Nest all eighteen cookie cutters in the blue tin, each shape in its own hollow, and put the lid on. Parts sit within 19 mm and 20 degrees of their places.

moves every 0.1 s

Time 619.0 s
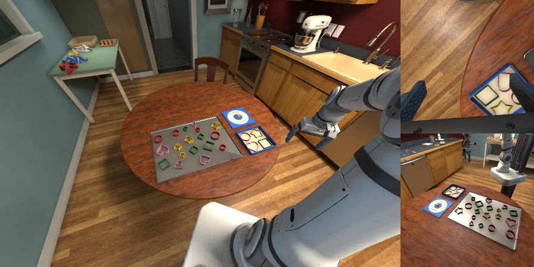C549 R611621340499600500405499532110e562519272

hold
B503500503
B511500512
B522501526
R500501503 B533501541
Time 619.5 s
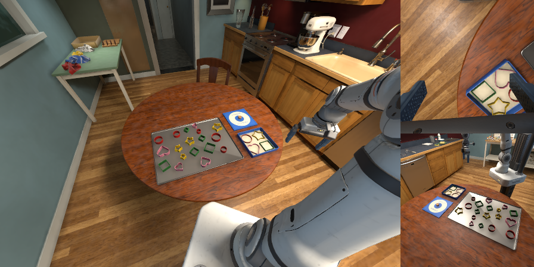C549 R611621340499600501405499532110e562519271

B541502553
B546502562
R499500501 B547503567
B544504567
B539505561
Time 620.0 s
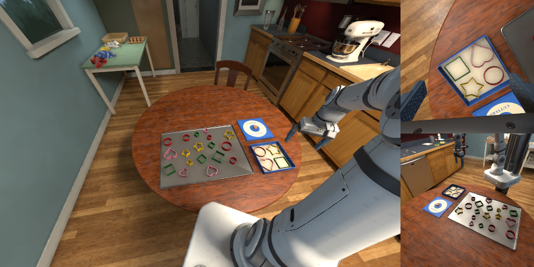C549 R610621340499600500405499532110e562519272

B530506548
R500500499 B519507528
hold
R501499497
hold
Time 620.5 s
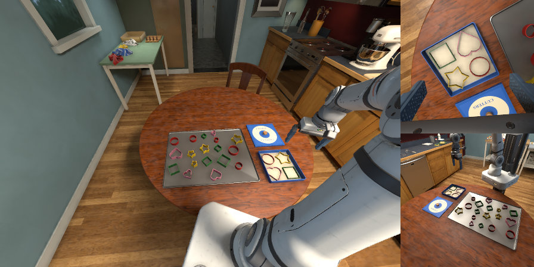C549 R611621340500600500405499532110e563519273

hold
hold
hold
hold
hold
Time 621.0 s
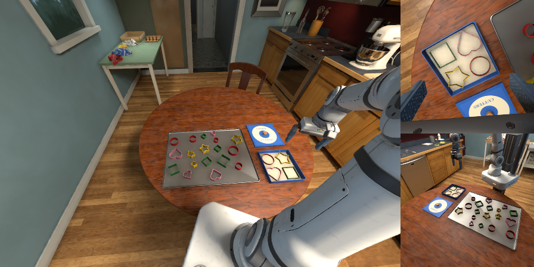C549 R611621340499600500405499532110e562519272

R495503501 B500500500
R488506501500500499460
R476512503500500499460
R464517503500500500460
R454521504500500500460
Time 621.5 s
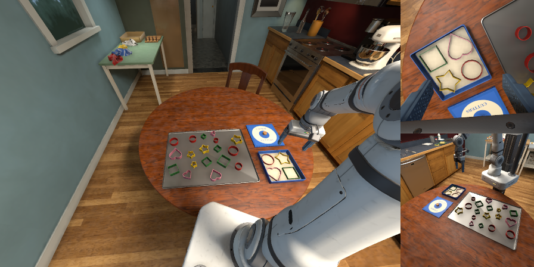C549 R600626341500600500405500532087e560519272

R449525507500501500460
R446527507500501500464
R445527505
R446527505
R446527506
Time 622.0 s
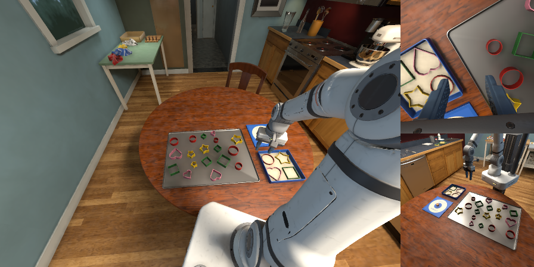C549 R572640344501600500406501533047e554519275

R445527506
R445527507
R445527507
R445527507
R445527506
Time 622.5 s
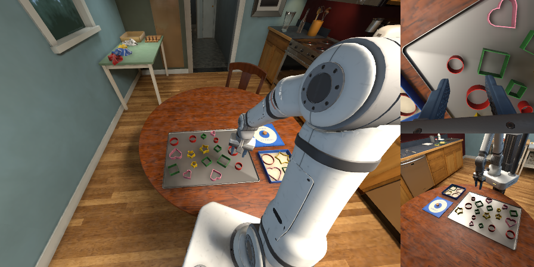C549 R545654346501600500406501533047e547522286

R445526506
R445526507501501501500
R445527507
R445527507
R445527507
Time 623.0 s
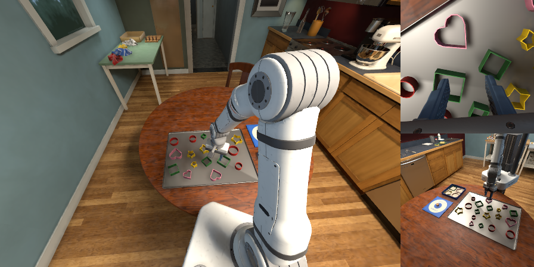C549 R517667349501600500406501534047e533529299

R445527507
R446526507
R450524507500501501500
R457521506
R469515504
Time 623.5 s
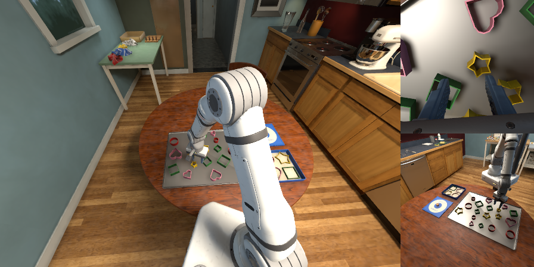C549 R493679351501600500406501535047e517539308

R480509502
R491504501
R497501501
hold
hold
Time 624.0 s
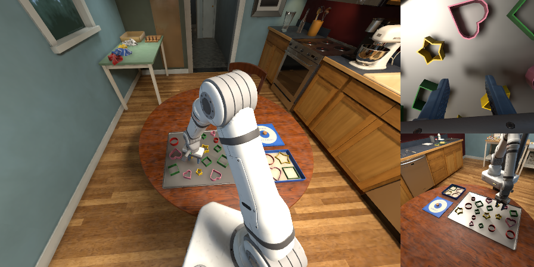C549 R489681352500600500406500535047e513542310

hold
R502500497500501500500
R504500493500503500500
R509500486500505500500
R512500480500506500500
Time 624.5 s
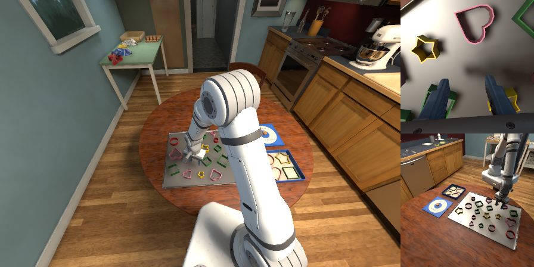C549 R492681348500600500408500540047e514541308

R514500477500506500500
R513499477500506500500
R510500483500505500500
R506500489500504500500
R503500495
